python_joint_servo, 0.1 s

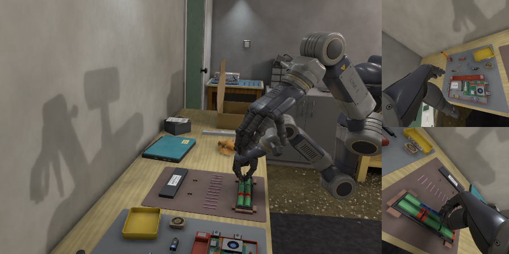R joints 12 10 3 121 -16 -94 7, 416 -344 62, -4 -12 -99, 86 -51 3, 0, tips 15 39 124, 24 51 125, 7 52 125, -10 41 57, -22 41 52. L joints -54 86 38 69 -60 -98 0, 569 -34 327, 0 0 -100, -100 0 0, 96, tips 15 12 123, 21 -106 124, 4 -106 125, -13 -107 122, -28 -104 102. Torso joints 586. Base. Camera 939 497 572, -34 -89 -32, -94 35 2
right.servo_j([0.215, 0.167, 0.047, 2.117, -0.274, -1.637, 0.116])
right.gripper.move(0.000)
right.move_thumb(0.015, 0.039, 0.124)
right.move_index(0.024, 0.051, 0.125)
right.move_middle(0.007, 0.052, 0.125)
right.move_ring(-0.010, 0.041, 0.057)
right.move_little(-0.022, 0.041, 0.052)
left.servo_j([-0.935, 1.496, 0.663, 1.201, -1.043, -1.709, -0.007])
left.gripper.move(0.096)
left.move_thumb(0.015, 0.012, 0.123)
left.move_index(0.021, -0.106, 0.124)
left.move_middle(0.004, -0.106, 0.125)
left.move_ring(-0.013, -0.107, 0.122)
left.move_little(-0.028, -0.104, 0.102)
torso.move(0.586)
base.move(0.000, 0.000, 0.000)

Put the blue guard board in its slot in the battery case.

right.servo_j([0.187, 0.076, 0.025, 2.177, -0.313, -1.637, 0.157])
right.move_thumb(0.016, 0.049, 0.120)
right.move_index(0.022, 0.047, 0.123)
right.move_middle(0.006, 0.047, 0.123)
right.move_ring(-0.010, 0.042, 0.056)
right.move_little(-0.022, 0.042, 0.051)
left.servo_j([-0.935, 1.495, 0.663, 1.199, -1.043, -1.707, -0.006])
